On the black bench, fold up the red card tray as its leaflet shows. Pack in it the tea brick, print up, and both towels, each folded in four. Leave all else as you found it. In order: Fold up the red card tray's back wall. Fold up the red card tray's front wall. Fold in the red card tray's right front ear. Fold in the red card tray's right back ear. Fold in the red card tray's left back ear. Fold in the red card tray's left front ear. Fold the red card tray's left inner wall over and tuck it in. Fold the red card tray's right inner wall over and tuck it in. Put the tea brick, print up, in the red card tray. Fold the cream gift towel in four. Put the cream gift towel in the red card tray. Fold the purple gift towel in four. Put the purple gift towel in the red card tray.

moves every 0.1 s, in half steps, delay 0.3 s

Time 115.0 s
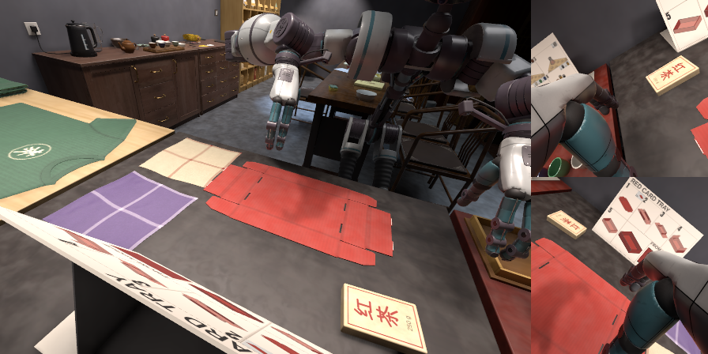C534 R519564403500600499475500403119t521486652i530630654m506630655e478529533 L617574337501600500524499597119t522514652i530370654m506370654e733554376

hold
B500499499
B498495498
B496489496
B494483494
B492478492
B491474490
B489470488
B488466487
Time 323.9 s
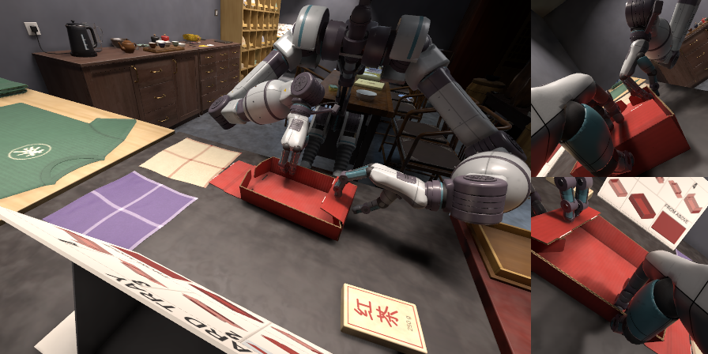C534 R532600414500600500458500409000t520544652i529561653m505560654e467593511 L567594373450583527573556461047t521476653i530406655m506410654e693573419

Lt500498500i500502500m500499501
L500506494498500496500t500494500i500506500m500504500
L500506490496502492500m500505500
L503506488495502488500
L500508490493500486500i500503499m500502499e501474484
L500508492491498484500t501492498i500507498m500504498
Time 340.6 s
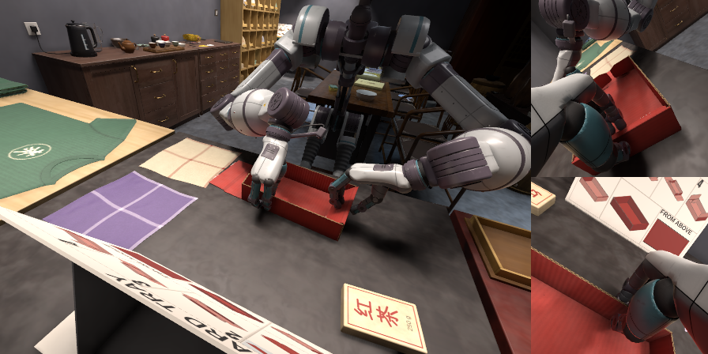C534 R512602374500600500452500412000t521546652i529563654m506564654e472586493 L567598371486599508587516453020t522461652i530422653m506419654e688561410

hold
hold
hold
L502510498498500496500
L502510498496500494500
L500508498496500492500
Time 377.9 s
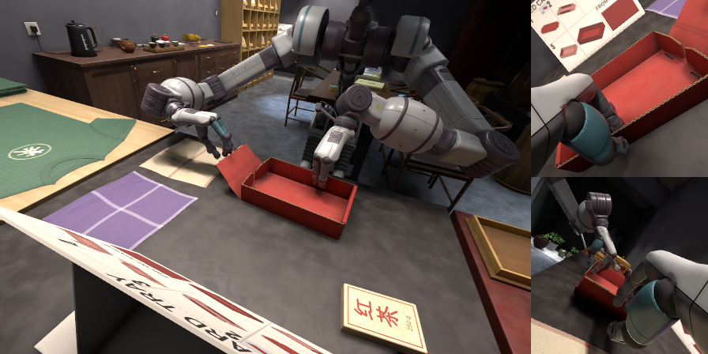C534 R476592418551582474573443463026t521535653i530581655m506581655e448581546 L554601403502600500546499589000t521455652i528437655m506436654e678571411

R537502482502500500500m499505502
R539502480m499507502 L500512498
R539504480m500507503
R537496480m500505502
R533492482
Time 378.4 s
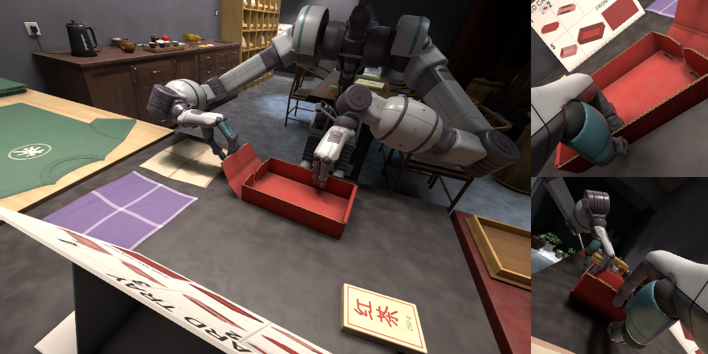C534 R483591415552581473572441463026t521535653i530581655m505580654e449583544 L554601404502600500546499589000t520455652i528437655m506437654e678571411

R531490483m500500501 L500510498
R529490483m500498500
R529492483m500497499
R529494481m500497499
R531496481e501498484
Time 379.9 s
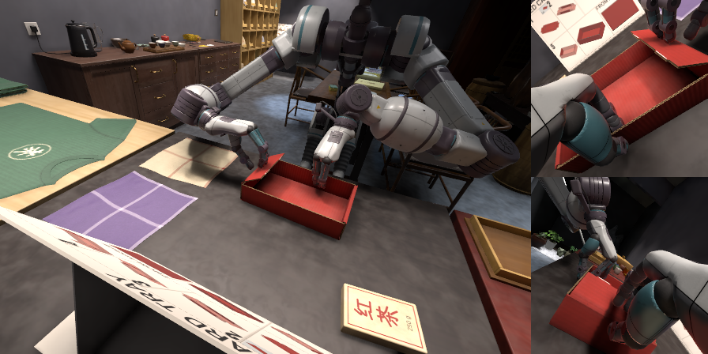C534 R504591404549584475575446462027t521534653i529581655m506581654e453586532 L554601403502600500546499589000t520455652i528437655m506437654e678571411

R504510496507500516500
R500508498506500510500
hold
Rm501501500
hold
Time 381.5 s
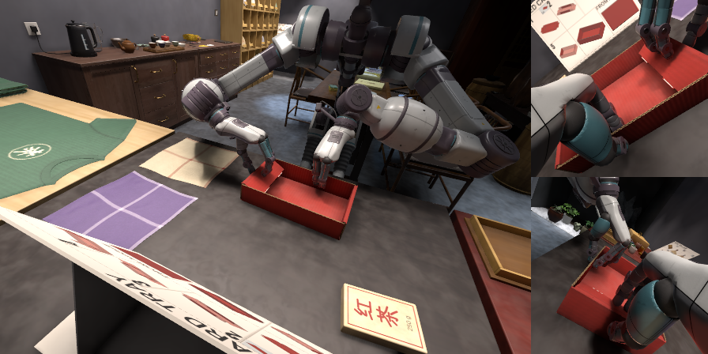C534 R506595404529595485584468457027t521534653i530581655m505582655e450579526 L554601403502600500546499589000t520455652i528437655m506437654e678571411

R502514498509500514500m500498499
R502514498509500514500
R502514496509500514500
R500516498509500514500
R500516498509500514500
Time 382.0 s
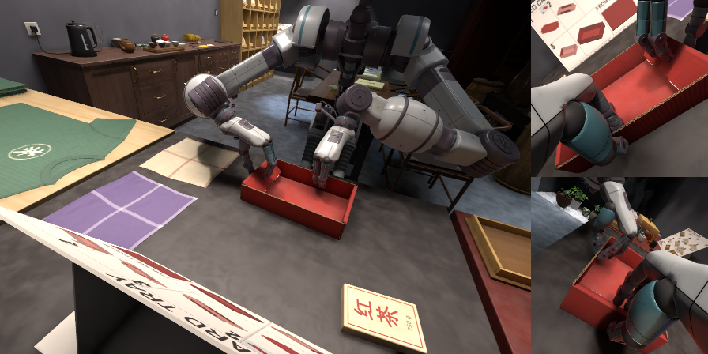C534 R506597403518598491587480456027t521534653i529581655m505582654e449575522 L554601403502600500546499589000t520455652i528437655m506437654e678571412

R500516498507502516500 Lt503478492i500516493
R502516496507500514500
R502518496507500514500i501499499m501498500
R500520498507500512500
R500518498506500510500 Li502517492
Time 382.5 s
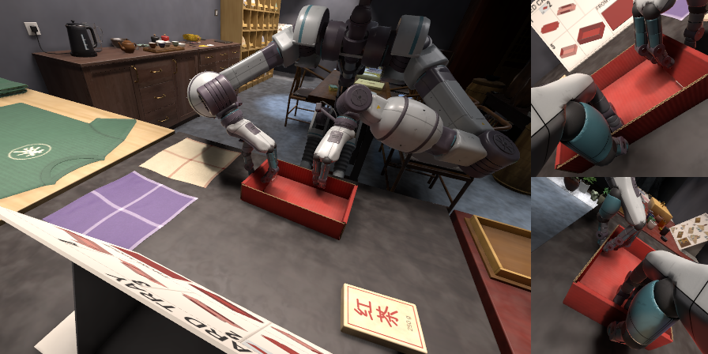C534 R507599403506600497589494455027t521534653i529582655m506582654e449573517 L554601403502600500546499589000t520455652i527437654m506437654e678571411

R500516498506500508500
R500516498506500508500
R498514500 Lt502478492i501516493
R498510500502500504500i500500501m499499500 L500512498
Li500515494
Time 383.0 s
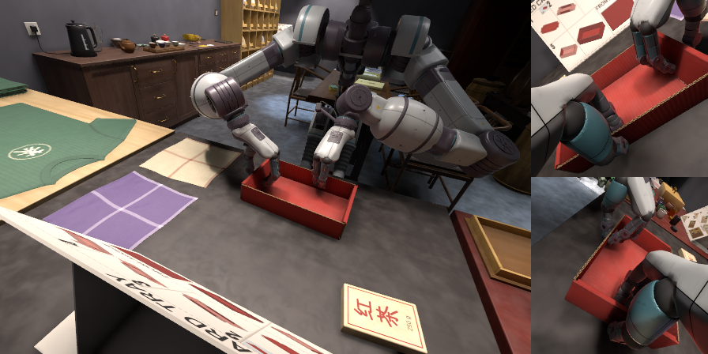C534 R507603403497600501589503455026t521534653i530581654m506581654e450572514 L554601403502600500546499589000t521455653i528438654m506437654e678571411

Ri499499501m499500501 L500510500i498513494
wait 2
R496504500t500503500i500498499
R494502500t500505500m501499499 Li499515494
R492502500
R492502502t500505500 L498512498
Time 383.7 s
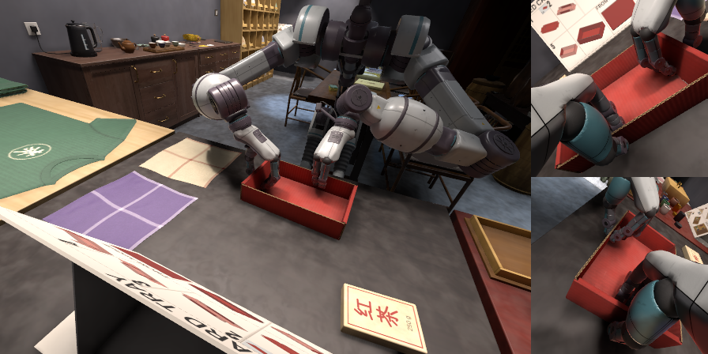C534 R507603403496600502589505455027t521534653i529582655m505582655e450572513 L554601403502600500546499589000t521455652i530437654m506437654e678571412

R492502502t501511497i500490497m500494498 L500512498
R492502502t503524491i500480494m500488496
R492502502t504534485i499472490m500484494 L500510498
R492500502i499474491
hold
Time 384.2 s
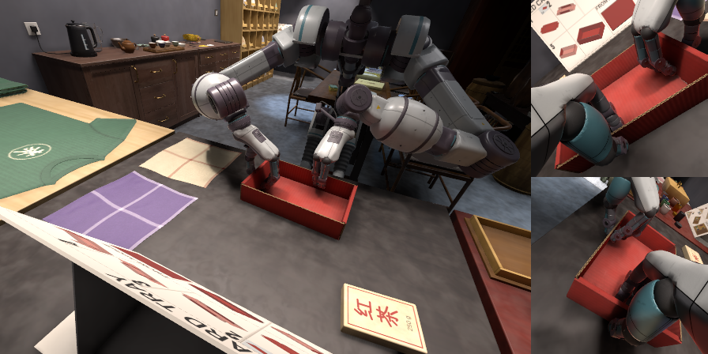C534 R506603403495600502589505455021t521540653i530582655m506582654e450572514 L554601403502600500546499589000t521455652i528437655m506437654e678571412

Ri500479492
R500500498t505526489i500482493m501493498
Rt505527489
Ri500481492m501492497
Rt505528488i500480492m500490497 L500510500i501516493
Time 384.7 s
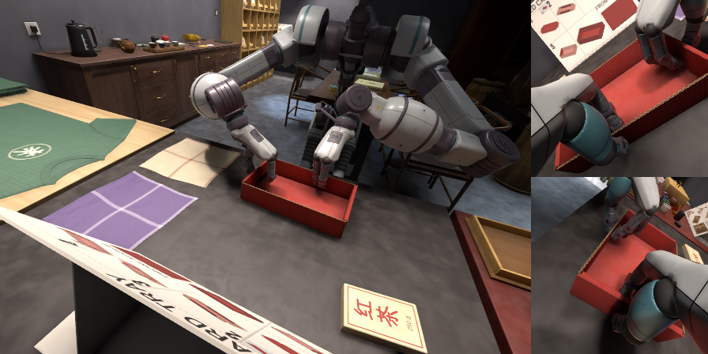C534 R505603404495600502589505455004t521548650i529572652m506573651e449571515 L554601403502600500546499589000t521455652i528437654m506437654e678571412

hold
Li499515493
Li496511495
hold
Lt502478492i499515494
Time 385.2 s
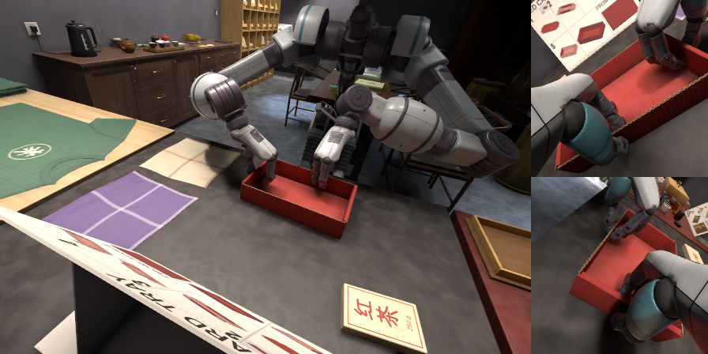C534 R505603404495600502589505455004t521548651i531571653m506572653e449571515 L555601403502600500546499589000t522455653i532438655m506437654e678571412

Rm501490495
hold
R502504500502500502500 L500512500
R502508500504500506500
R502514498506500508500 L500510500
R502518498506500508500
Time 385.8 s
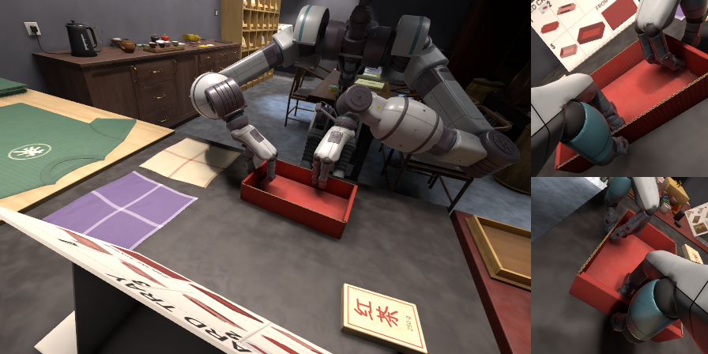C534 R505604404495600502589506455004t522548651i531571653m507572653e449571514 L554601403502600500546499589000t521455652i530437655m506437654e678571412

R502520498506500508500
R500520498506500510500
R500520500506500508500 L498512500
R500520500t504530486m500492497
hold
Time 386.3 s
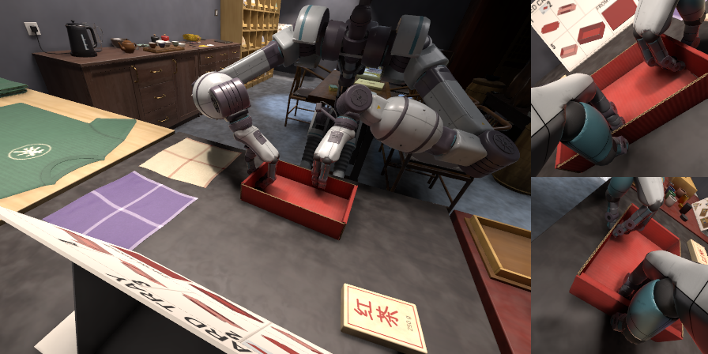C534 R505604404488599506588514455004t522548651i531571653m507572652e450570511 L554601403502600500546499589000t521454652i530437655m506436654e678571412

R498522500
hold
hold
hold
hold
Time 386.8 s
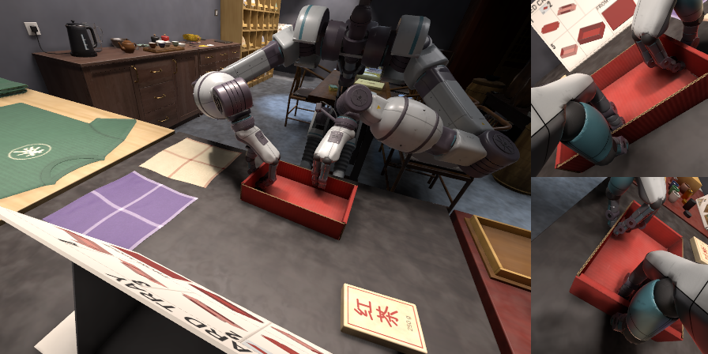C534 R505604404487599506588515455004t522547651i531571653m506572652e450570511 L554601403502600500546500589000t521454652i530437655m506436654e678571412

R498514500t502516494i499490496m500496498
R500508500t501500500i500499500m500499500
R500504500t500499500i500501500m500501500
R498500500
R496490500496500492500t500501500i500501500m500501500
R494478500493500484500t500500499i500501500m500501500
R492468502489500479500t500496500i500504500m500505500
R492466502489500479500t500492500i500507500m500507500 L500510500
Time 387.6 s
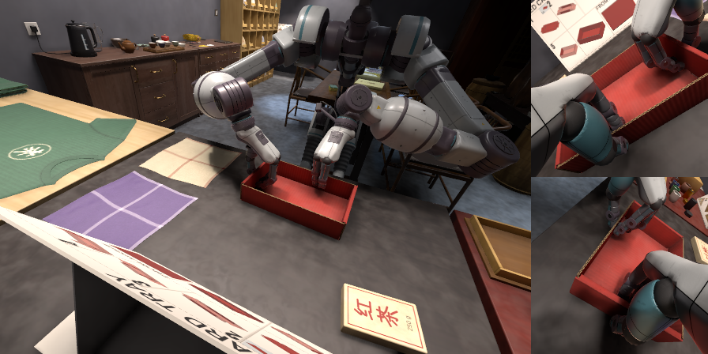C534 R506603404488599506588513455009t521544652i531573653m506574653e450570511 L554601403502600500546499589000t521454652i530437655m506437654e678571412

R494466502491500482500t500492501i499507501m500506501 Lt503478492
R494466502493500482500t500495501i499504501
R496466502491500482500t500498501i499500501
R492468502491500482500t500499501i500499500
R488472503491500480500
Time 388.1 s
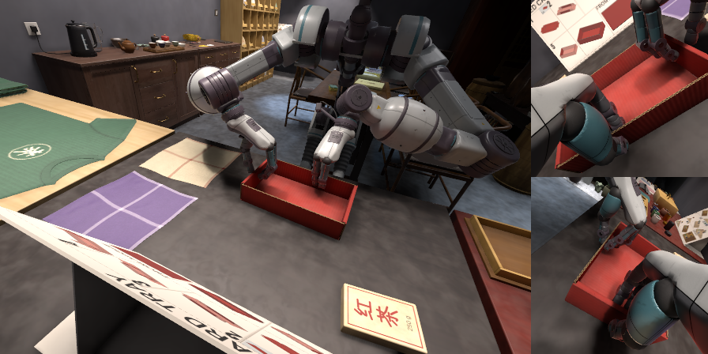C534 R505594404505600498589495455024t521537652i530581654m506581654e448571517 L554601403502600500546499589000t521454652i530437655m506436654e678571412

R484478505489500477500
R480490509489500477500
R480498509491500482500
R482508509493500486500
R486514505496500490500 L500512500
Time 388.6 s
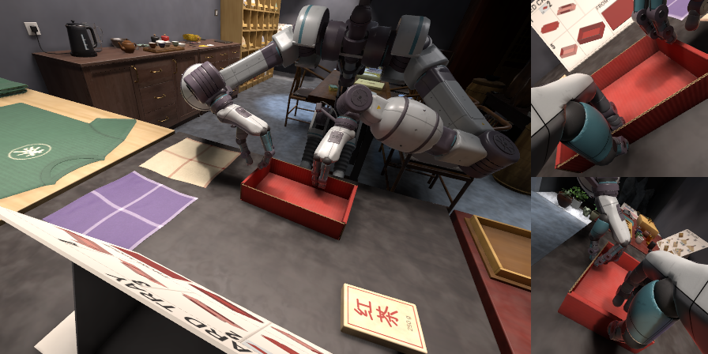C534 R502588405522597489586475456025t521535653i530580654m506581654e447574524 L554601403502600500546499589000t521454652i530437655m506436654e678571412

R492512502498500494500
R498506500
hold
hold
R500506498
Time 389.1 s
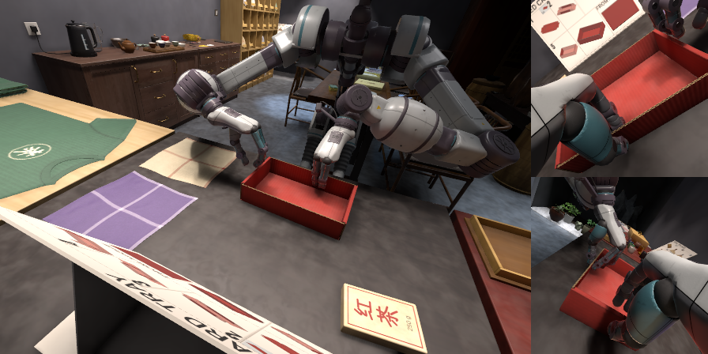C534 R500589406530594485584467457025t521535653i530580654m506581654e448577528 L554601403502600500546499589000t521454652i530437655m506436654e678571412

R500516498
R500522498
R498522500
R498518500
R498518500m499500501 L500510500
R500520498
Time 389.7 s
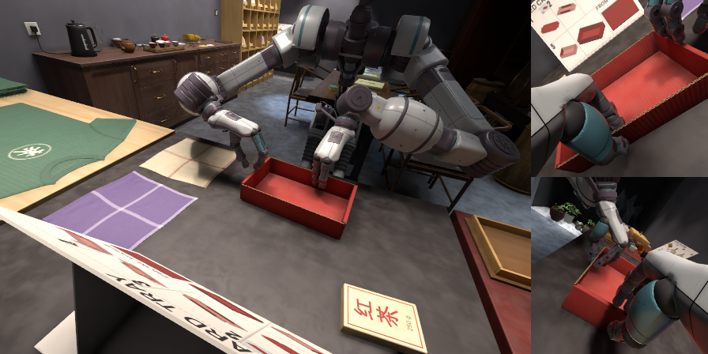C534 R500592406530594485584466457025t521535653i530580654m506581654e449578529 L554601403502600500546499589000t521454652i530437655m506436654e678571412

R500522498m499499502 L498512500
R498524498
R498526498m500498502
hold
hold
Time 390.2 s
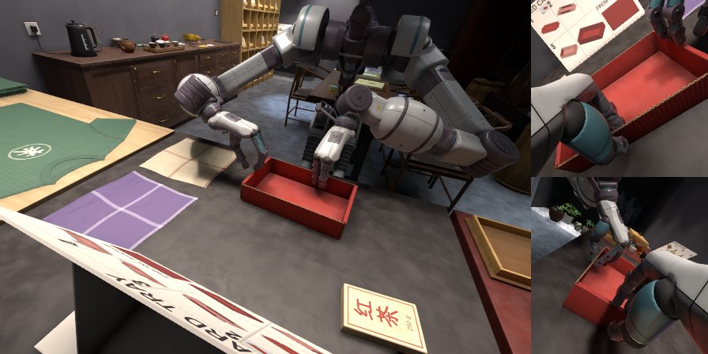C534 R500592406531594484584465458025t521535653i530580654m505582653e449578529 L554601403502600499546500589000t521454652i531437655m506436654e678571412

Rm500498503
hold
R498526498 Lt504479493i498516493
R498528498m500497502
Rm500497502
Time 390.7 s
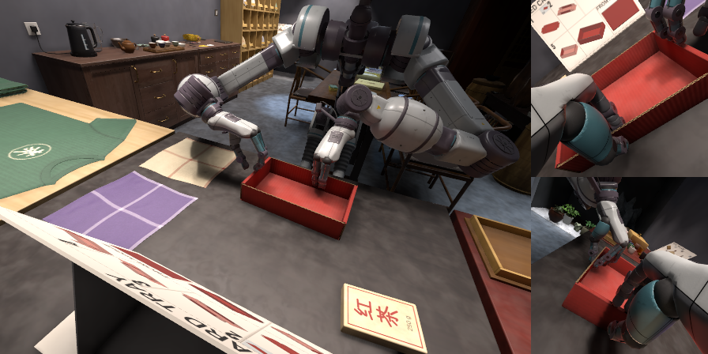C534 R500592406531594483584465458025t521535653i530580654m506582654e449579530 L554601403502600499546500589000t521454652i531437655m506436654e678571412

Li500518492m500506497
R500526496 L500514498
hold
Rm500496501 Li503520491
hold
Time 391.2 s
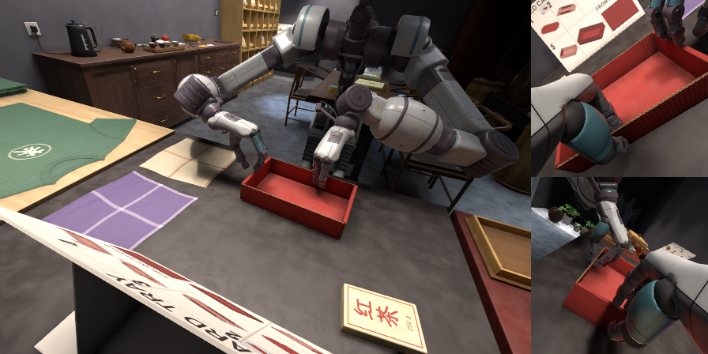C534 R500592406531593483584464458025t521535653i530580654m506582655e449579530 L554601403502600499546500589000t520454653i525437654m506436654e678571412

Li502518492m500505498
R498524498t500498500i500502500m500499501 L498512500t502484494i498512495m500504498
R498510498t500494500i500506500m500504502 L496506502t499494498i495504498m500501499
R498490496t500491500i500509500m500509502 L496500504t497500500i494499500m500499500
R500464496t500490500i500511500m501514501 Lt499501500
R502444496502502502500t500489500i500511500m500516499 L500492500t500501500i499500500m500499500
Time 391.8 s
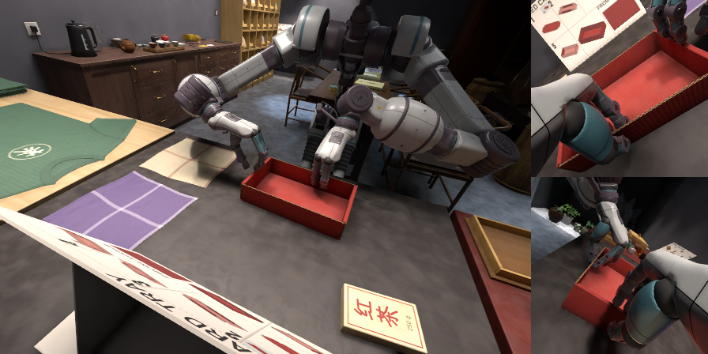C534 R500592406531594483584465458026t521534653i530581654m506581654e449579530 L555601403502600500546500589000t524455653i534437655m505436654e678571412

R500448502504510504500t500489500i500511500m500512498 L500452500i499499500
R496466506504518504500t500488500i500511500m500510499 L500412500t500502500i499497500m500497500e481460475
R486480509506524504500t501490500i500509500m500507499 L498410498t500506500i500491499m500492500e481456473
R481486515506526504500m500505500 L500438494t500510500i500483500m501488500
R473486519506528506500 L503462476502496500500t500511500i500485500m501486500
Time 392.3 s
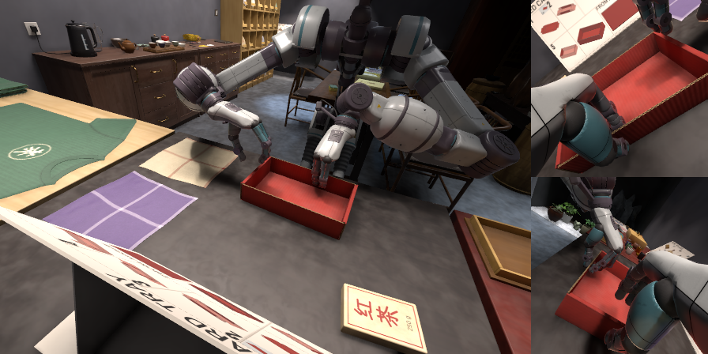C534 R500583406528595485583468453060t521519653i530598654m506599655e446574529 L554595403502600500546499589002t521457653i530434655m505434654e676568409

R469486521504528506500t500499500 L508472456502494500500t500511500i500488500m500487500
R463488524504528506500 L511478436500494500500t500511500i500491500m500488500
R459490526504526504500 L514480421500494500500t500511500i500490500m500489500
R455490530506526504500 L516484409500494502500t500511500i500489500m500489500e522478497
R453492530506526506500e479462555 L517488403500494502500t500512500i500489500m500489500e522478497
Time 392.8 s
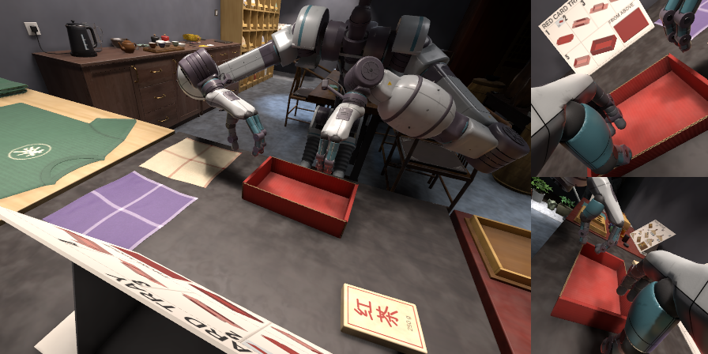C534 R493579410520597484571474434075t522510653i530605654m506606654e441568539 L555582397502600501544499590034t521471653i530416655m506416654e676562406

R451492530506528506500e479458555 L515492405500494502500t500512500i500489500m500489500e516482499
R448494532506528506500 L514494411500494502500t500512500i500489500m500489500e510488498
R448496532506526504500 L512500416498494502500t500511500i500489500m500489500e506492498
R449498530506526506500 L510502418498494500500t501511500i500489500m500489500e500490496
R449498528506526504500 L506502418t501511500i500490500m500489500
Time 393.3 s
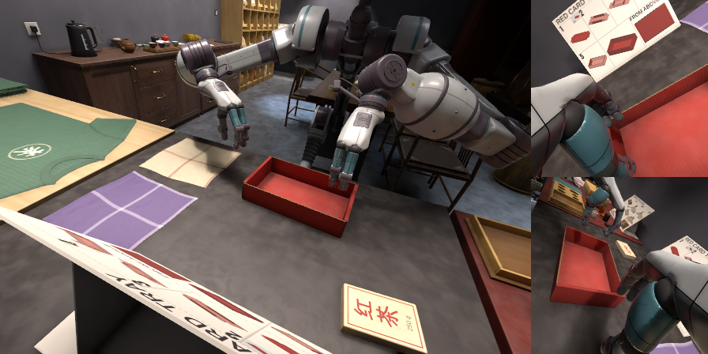C534 R481577417512598485554481418075t521510653i530605654m506606654e436559553 L559579375501600502539498592069t521489653i530399655m506399654e680557406

R449498526506526504500 L506504416498496500500t500511500i500490500m500489500
R449500526506526502500 L506506416498496502500t500509500i500491500m500491500
R447500525506526502500 L506506414498494502500t500504500
R443502527508526502500 L506506414
R441502527508526502500 L504508416498496500500t500498500e482490491
